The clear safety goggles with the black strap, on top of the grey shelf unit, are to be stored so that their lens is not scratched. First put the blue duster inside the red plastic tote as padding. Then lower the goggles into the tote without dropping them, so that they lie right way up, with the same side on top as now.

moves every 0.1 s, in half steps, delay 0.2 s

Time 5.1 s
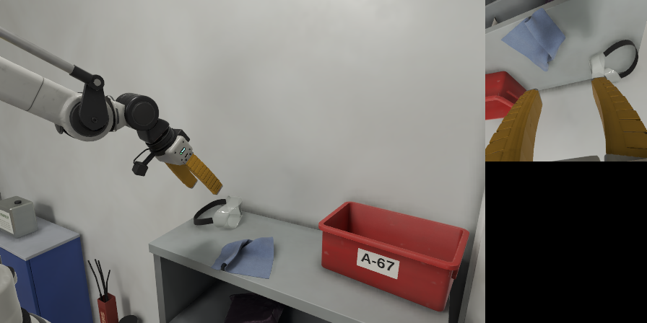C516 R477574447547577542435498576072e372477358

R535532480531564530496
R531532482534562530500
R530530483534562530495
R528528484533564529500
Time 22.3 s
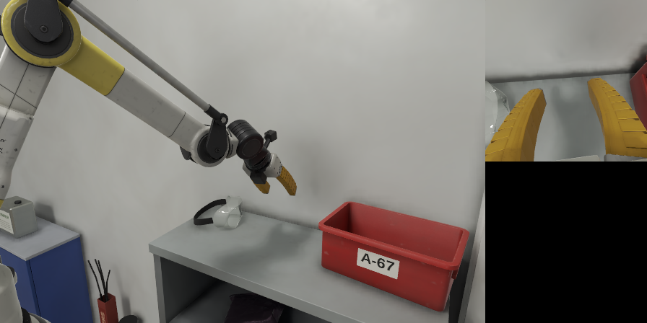C516 R520587481536572560589491456066e418487391

R408514567489480512500
R416512562489482512500
R433510551490486511500
R452508536494490509500
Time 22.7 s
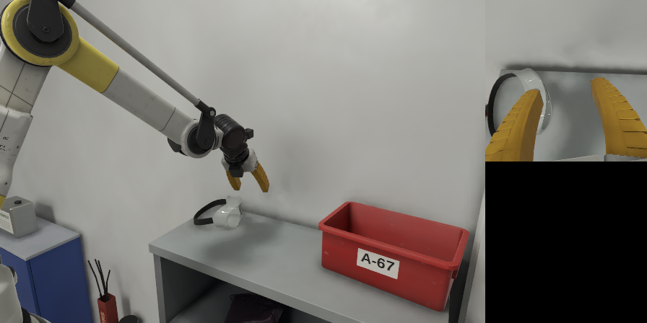C516 R500590495522579558595496470070e415487396

R473504517
R492500505
R500500500501498502500
hold
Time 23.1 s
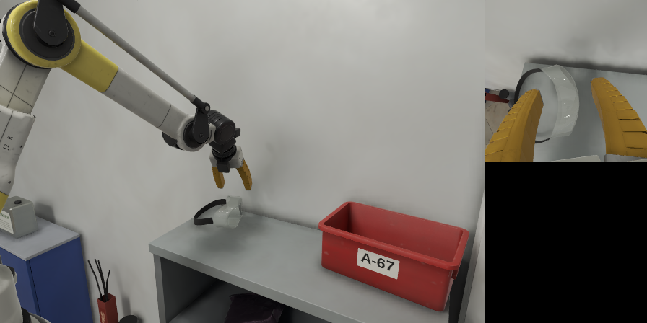C516 R492591501515582555597499475070e414488399

hold
R501520504
R502542511
R504554514
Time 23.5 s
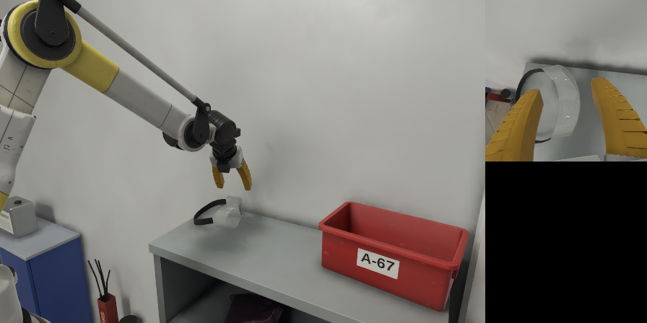C516 R492592502514582556597500476070e415488399

R503554512
R502548506
R501542504
R501536502
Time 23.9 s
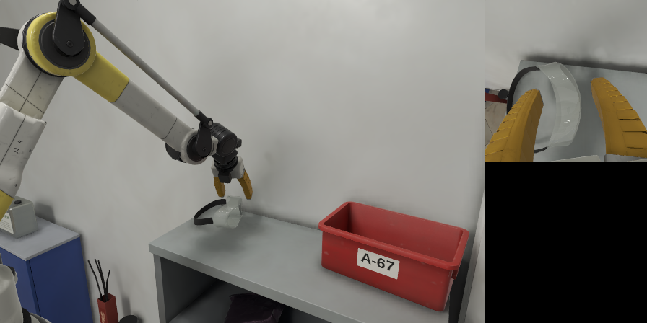C516 R492603504514582556597500476070e420493405

R500528500
R499516498
hold
hold
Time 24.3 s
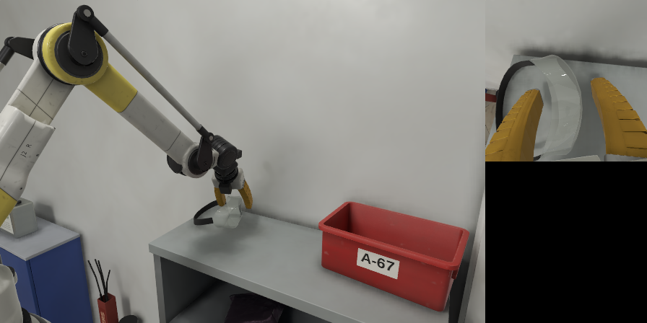C516 R492610504514582556597500476070e422496407

R500500500500500500460
R500500500500500500460
R500500500500500500460
R500500500500500500460
